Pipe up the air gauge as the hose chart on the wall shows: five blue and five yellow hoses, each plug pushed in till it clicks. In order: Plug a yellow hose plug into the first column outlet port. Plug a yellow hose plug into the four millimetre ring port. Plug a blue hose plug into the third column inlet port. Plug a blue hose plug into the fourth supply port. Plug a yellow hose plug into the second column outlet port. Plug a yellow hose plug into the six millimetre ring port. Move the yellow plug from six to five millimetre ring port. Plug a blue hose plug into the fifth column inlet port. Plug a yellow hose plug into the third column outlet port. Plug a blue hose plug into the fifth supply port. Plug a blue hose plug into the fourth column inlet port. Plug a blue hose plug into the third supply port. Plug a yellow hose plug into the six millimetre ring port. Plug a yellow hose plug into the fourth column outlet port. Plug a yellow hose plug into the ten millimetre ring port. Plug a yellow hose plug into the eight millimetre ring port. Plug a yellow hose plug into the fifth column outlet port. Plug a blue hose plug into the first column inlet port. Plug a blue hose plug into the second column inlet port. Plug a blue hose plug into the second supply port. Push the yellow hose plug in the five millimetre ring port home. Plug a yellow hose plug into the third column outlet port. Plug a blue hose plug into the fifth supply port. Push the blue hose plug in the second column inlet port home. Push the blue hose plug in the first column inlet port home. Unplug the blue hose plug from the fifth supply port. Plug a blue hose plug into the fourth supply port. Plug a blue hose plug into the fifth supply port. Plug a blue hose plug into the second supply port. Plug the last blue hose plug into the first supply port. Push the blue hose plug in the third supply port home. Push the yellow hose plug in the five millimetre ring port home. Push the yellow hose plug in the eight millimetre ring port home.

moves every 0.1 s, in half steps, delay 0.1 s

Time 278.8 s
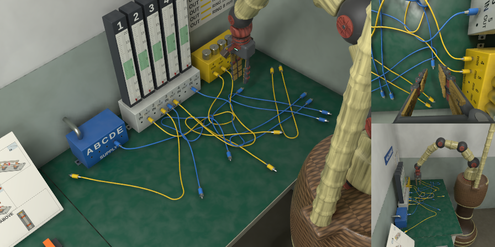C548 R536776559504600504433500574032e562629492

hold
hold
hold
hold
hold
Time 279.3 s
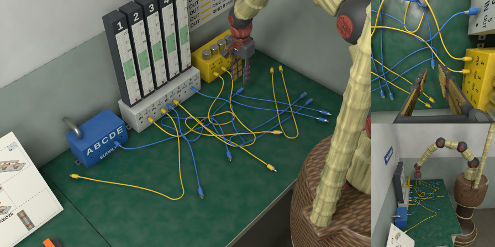C548 R536776559504600504433500574032e562629492

hold
hold
hold
hold
hold
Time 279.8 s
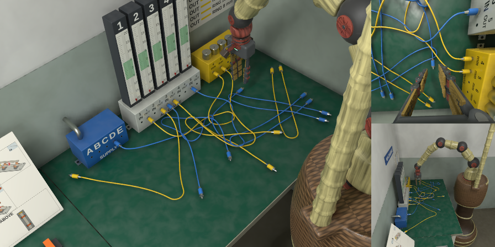C548 R536776559504600504433500574032e562629492

hold
hold
hold
hold
hold
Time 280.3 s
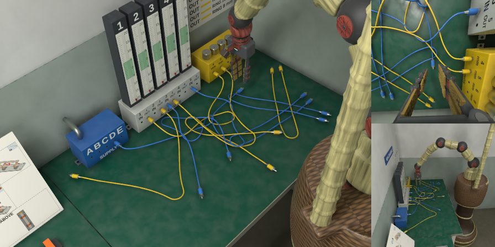C548 R536776559504600504433500574032e562629492

hold
hold
hold
hold
hold
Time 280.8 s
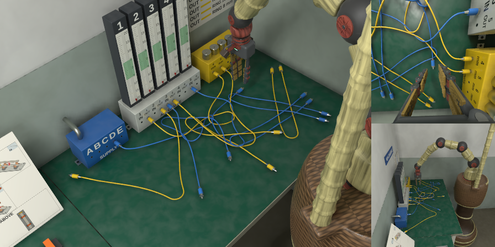C548 R536776559504600504433500574032e562629492

hold
hold
hold
hold
hold
